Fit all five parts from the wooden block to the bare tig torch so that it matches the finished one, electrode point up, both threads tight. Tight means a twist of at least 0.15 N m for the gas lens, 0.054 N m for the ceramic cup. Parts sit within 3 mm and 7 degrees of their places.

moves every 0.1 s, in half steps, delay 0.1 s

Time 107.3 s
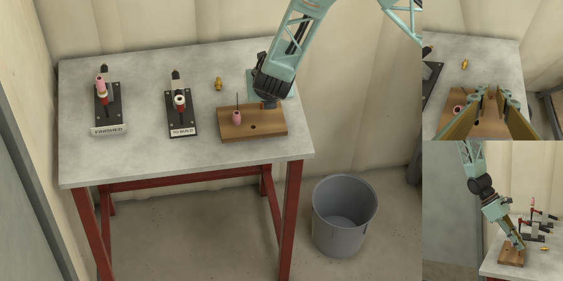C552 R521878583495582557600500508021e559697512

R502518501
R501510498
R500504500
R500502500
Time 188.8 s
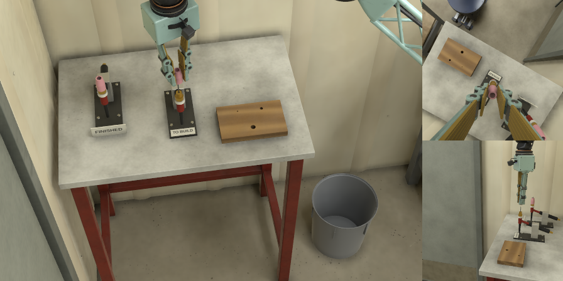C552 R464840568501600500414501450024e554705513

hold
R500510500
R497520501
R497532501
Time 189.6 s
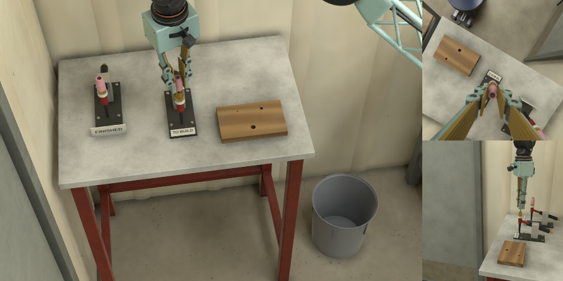C552 R464848568501600500414501449024e552708514

R500514500
R500510500
R500512500
R500510500
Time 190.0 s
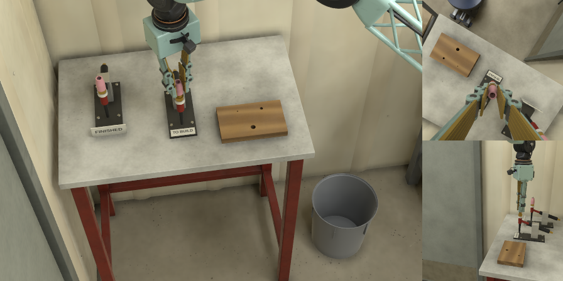C552 R464852568500600500414500449024e551710514

R500508500
R500508500
R500508500
R500506500
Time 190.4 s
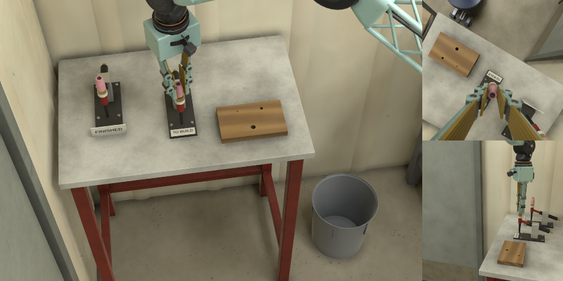C552 R464853568500600500414500449024e551711514

hold
hold
R500504500499534502500
R500504500499568502500
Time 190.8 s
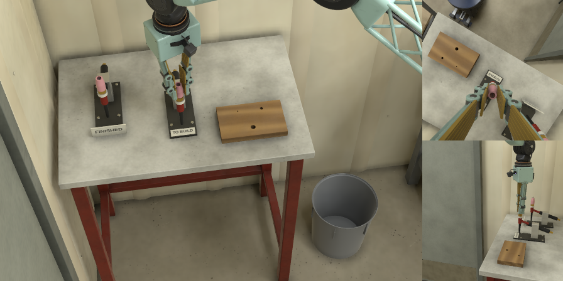C552 R464854568500600500412500452024e551711514

R500504500500580500500
R498504499500582500500
R498504499500582500500
R500502500500582500500
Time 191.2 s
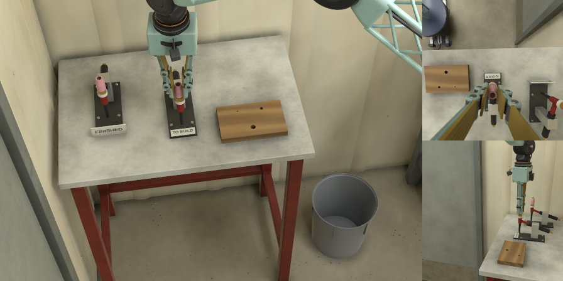C552 R464854568500600500400500510024e551711514

R500502500500582500500
R500502500499582502500
R500502500499580502500
R500502500500580500500
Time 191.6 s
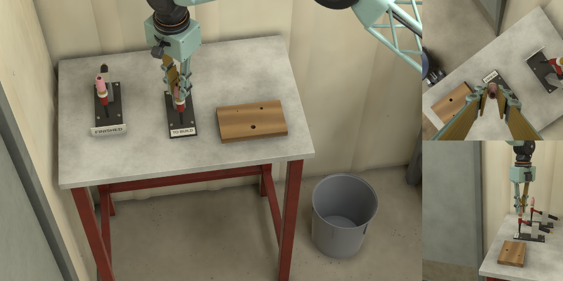C552 R464854568500600500425500566024e551711514

R500502500500580500500
R500502500500580500500
R500502500500580500500
R500502500500580500500
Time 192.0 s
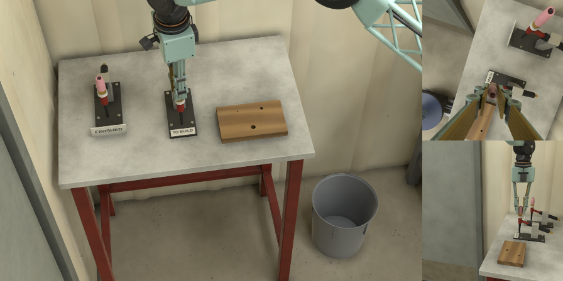C552 R464854568500600500476500597024e551711514

R500502500500580500500
R500500500500578500500
R500500500500552500500
R500500500500522500500
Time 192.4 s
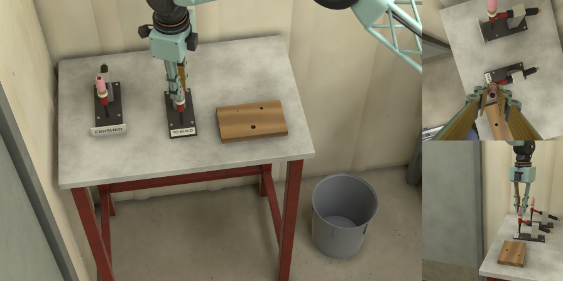C552 R464854569500600500533500594024e551711514

hold
hold
R500500500500498500510
hold
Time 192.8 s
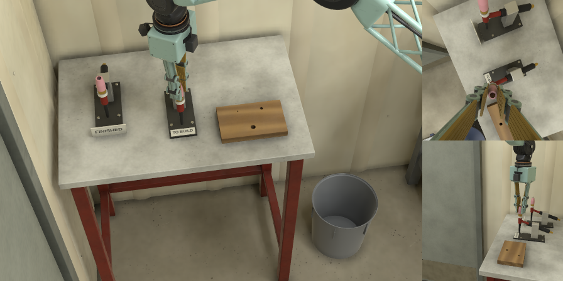C552 R464854569500600500537500593024e551711514

hold
hold
R500500500500498500500
R500500500500472500500
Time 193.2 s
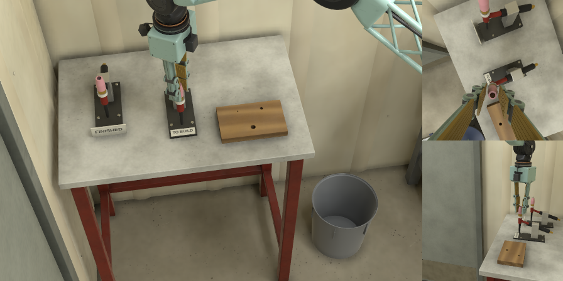C552 R464854569500600500536500593034e551711514

R500500500500440500500
R500500500500422500500
R500500500500418500500
R500500500500418500500
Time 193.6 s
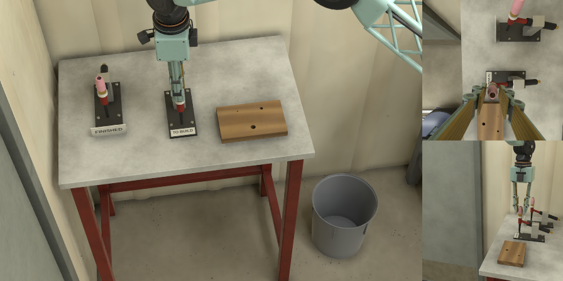C552 R464854569500600500492500600034e551711514

R500500500500418500500
R500500500500418500500
R500500500500418500500
R500500500500418500500
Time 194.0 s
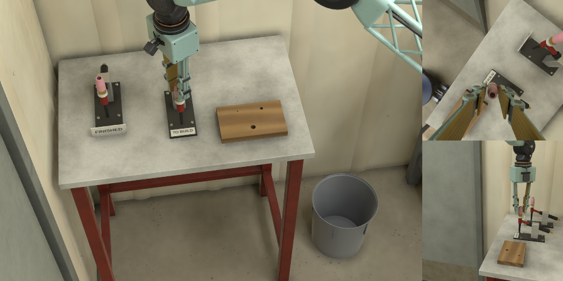C552 R464854569500600500435500576034e551711514

R500500500500418500500
R500500500500418500500
R500500500500418500500
R500500500500418500500
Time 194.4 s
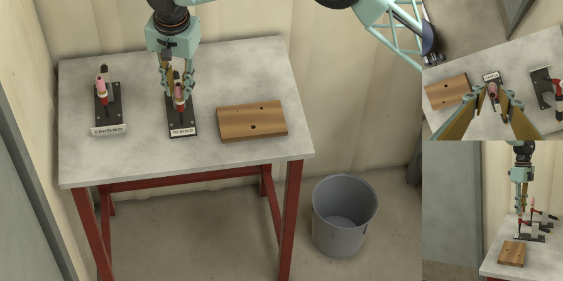C552 R464854569500600500403500524034e551711514

R500500500500418500500
R500500500500418500500
R500500500500418500500
R500500500500418500500
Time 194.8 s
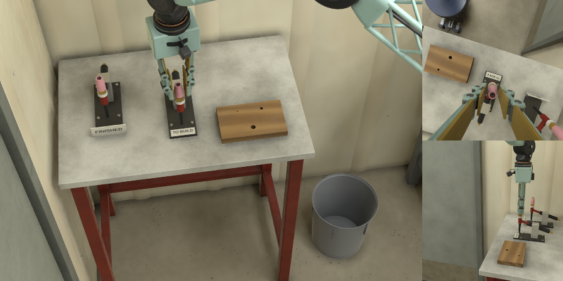C552 R464854569500600500407500462034e551711515

R500500500501418498500
R500500500501418498500
R500502500500418500500
R500502500500418500500
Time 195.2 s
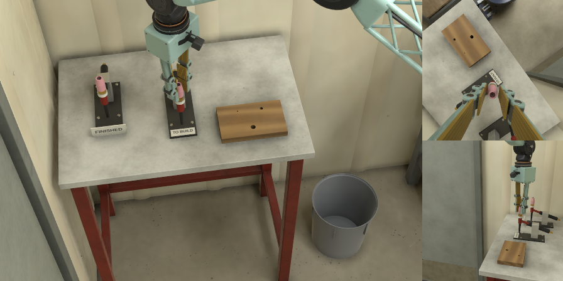C552 R464854568500600500447500415034e551711514

R500500500500418500500
R498500499500418500500
R500500500500418500500
R500500500500418500500
